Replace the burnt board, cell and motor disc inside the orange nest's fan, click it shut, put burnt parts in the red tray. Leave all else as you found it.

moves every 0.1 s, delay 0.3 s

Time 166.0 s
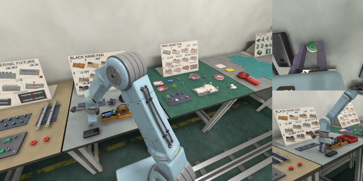C542 R431647341469594485457500590025e497542318

hold
hold
hold
hold
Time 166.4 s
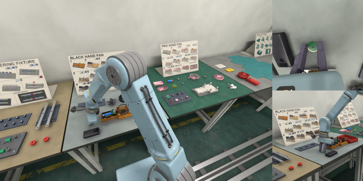C542 R431647341469594486457500590024e497542318

R501492500
R503482501
R512471504
R522467509
R534469512
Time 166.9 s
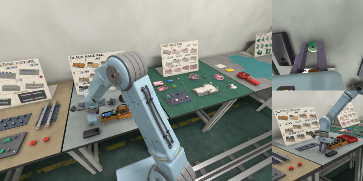C542 R431643341469594486457500590024e498540316

R541476514e532486494
R545483516
R546489517
R547494517
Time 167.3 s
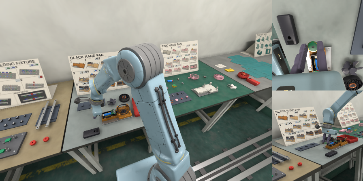C542 R445631346469594486457499590024e510533312

R548498518
R547504517
R544509516
R533515512
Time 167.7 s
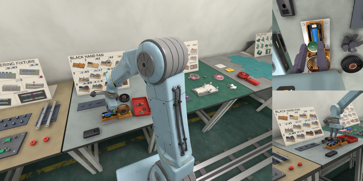C542 R465627354468594486457499590024e521530310

R520520507
R509521504
R503517501
R500510500
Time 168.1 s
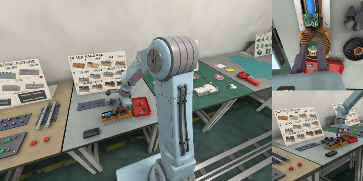C542 R479633360469594486457500590024e525530314

hold
hold
hold
hold
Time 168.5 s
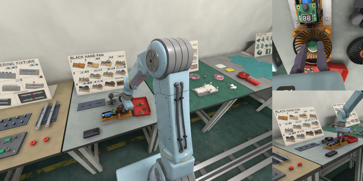C542 R480638360469594486457500590024e525532317

R500505500
R499509500
hold
R500502500
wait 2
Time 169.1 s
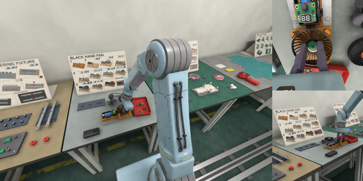C542 R480640360469594486457500590024e524533319

R500500500500500500510
R500500500500500500505
hold
hold
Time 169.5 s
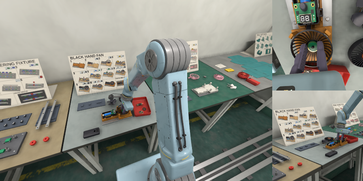C542 R480640360469594486457499590025e524533319

hold
hold
R500492500
R499484501500500500503
R496480504501500499500
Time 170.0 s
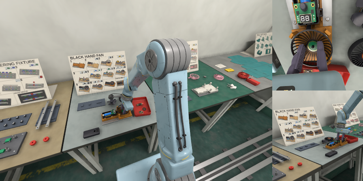C542 R480640360469594485457500590029e524533319

R492482510501501497500
R484487518503502493500
R476494526504503490500
R471501530505504488500
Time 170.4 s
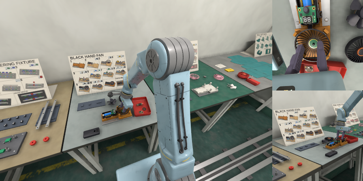C542 R479634361470594486457500590032e524531315

R470505532505505486500
R471508531505505487500
R473511529505504488500
R480512521504503492500
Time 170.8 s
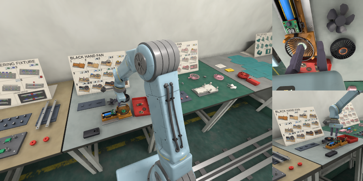C542 R468632372484599493462501592032e511537320

R487512512502502495500
R495507506
hold
hold
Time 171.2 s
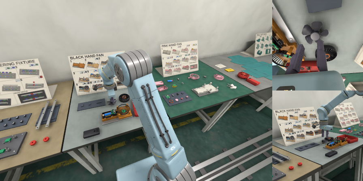C542 R458636383499600499467500594032e499545325

hold
hold
R501505499
R501509498
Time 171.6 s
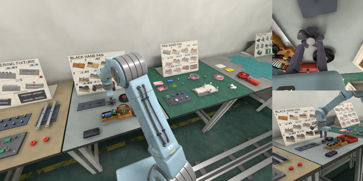C542 R457637383500600500468501595032e498546326

R500510498
R500507499
R500504499
R501502498
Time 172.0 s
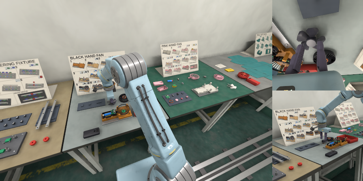C542 R457640383500600500467500595032e498546326

hold
hold
hold
R500499500500500500487
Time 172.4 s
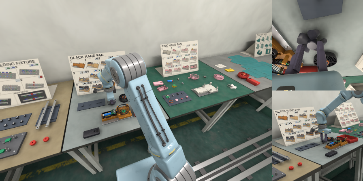C542 R458642382500600500468500595032e497546326

hold
hold
hold
hold
